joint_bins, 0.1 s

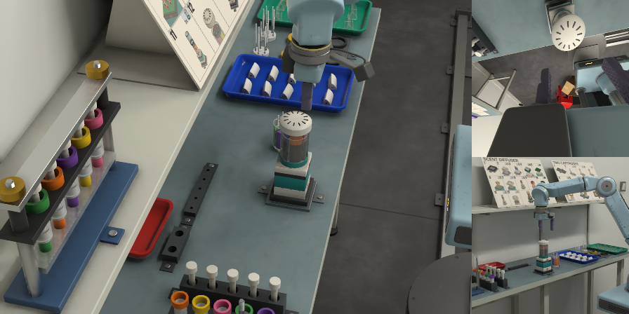R joints -26 24 20 79 -36 94 18, 463 330 247, 0 0 -100, 0 -100 0, 72. Torso joints 399. Camera 310 1399 1001, 19 -75 -63, -97 -25 0

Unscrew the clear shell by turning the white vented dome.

129 131 127 130 130 121 130 255 128
